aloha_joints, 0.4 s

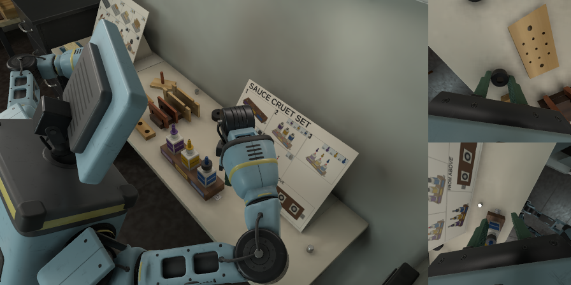R joints 140 43 -86 104 -71 103 -58, 475 -203 173, 0 1 -100, -84 -54 0, 50. L joints 135 77 -104 110 93 -89 78, 448 426 16, 0 0 -100, 71 -70 0, 37. Torso joints 361. Base. Camera 82 -590 897, 44 52 -73, 77 -63 1
[2.350, 1.339, -1.818, 1.926, 1.625, -1.549, 1.369, 0.33, 2.446, 0.754, -1.500, 1.821, -1.239, 1.796, -1.020, 0.46, 0.361, 0.000, 0.000, 0.000]

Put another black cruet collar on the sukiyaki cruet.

[2.366, 1.339, -1.800, 1.924, 1.640, -1.580, 1.369, 0.20, 2.445, 0.754, -1.500, 1.822, -1.239, 1.796, -1.020, 0.46, 0.361, 0.000, 0.000, 0.000]
